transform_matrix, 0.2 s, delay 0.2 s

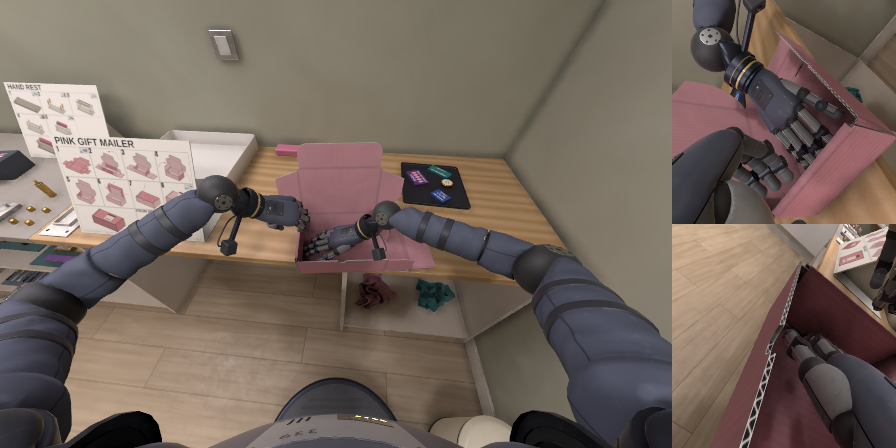R 506 -12 784, 1 5 -100, 8 100 5, 30, tips 56 104 75, 27 143 97, 5 154 101, -18 145 97, -39 121 88. L 531 125 904, 43 2 -90, -3 100 1, 36, tips 15 -21 124, 21 -72 125, 4 -72 125, -13 -72 121, -28 -75 110. Base. Head 0 49. Camera 126 -1 1374, 66 0 -75, 0 -100 0
right matrix: -0.996 0.083 0.011 0.506 0.084 0.995 0.053 -0.012 -0.007 0.054 -0.999 0.784; gripper: 0.030; thumb: 0.056 0.104 0.075; index: 0.027 0.143 0.097; middle: 0.005 0.154 0.101; ring: -0.018 0.145 0.097; little: -0.039 0.121 0.088
left matrix: -0.904 -0.029 0.427 0.531 -0.023 1.000 0.018 0.125 -0.428 0.006 -0.904 0.904; gripper: 0.036; thumb: 0.015 -0.021 0.124; index: 0.021 -0.072 0.125; middle: 0.004 -0.072 0.125; ring: -0.013 -0.072 0.121; little: -0.028 -0.075 0.110
base: 0.000 0.000 0.000
head: -0.001 0.849

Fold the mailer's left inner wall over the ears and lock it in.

right matrix: -0.997 0.079 -0.006 0.504 0.079 0.997 0.000 -0.014 0.006 0.000 -1.000 0.774; gripper: 0.014; thumb: 0.055 0.104 0.074; index: 0.026 0.143 0.097; middle: 0.005 0.141 0.114; little: -0.040 0.122 0.086
left matrix: -0.904 -0.028 0.426 0.532 -0.024 1.000 0.016 0.126 -0.426 0.005 -0.905 0.895; gripper: 0.035; thumb: 0.015 -0.022 0.124; index: 0.021 -0.073 0.125
